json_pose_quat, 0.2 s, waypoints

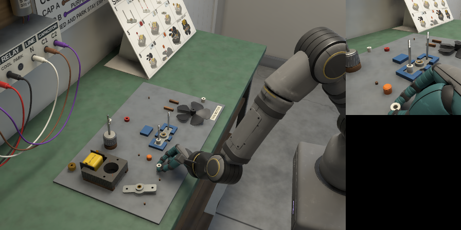R 525 97 880, 73 15 -67, 20 -98 0, 2, tips 13 29 105, 13 50 106, 6 37 60. Base. Camera 339 749 1608, 18 -75 -63, -96 -26 3
{"arm": {"position": [0.525, 0.097, 0.880], "rotation": [0.041, -0.909, -0.094, -0.405], "gripper": 0.002, "thumb": [0.013, 0.029, 0.105], "index": [0.013, 0.050, 0.106], "middle": [0.006, 0.037, 0.060]}, "base": [0.000, 0.000, 0.000]}

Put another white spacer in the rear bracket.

{"arm": {"position": [0.525, 0.097, 0.885], "gripper": 0.000, "thumb": [0.013, 0.035, 0.103], "index": [0.014, 0.043, 0.104], "middle": [0.006, 0.037, 0.058]}}
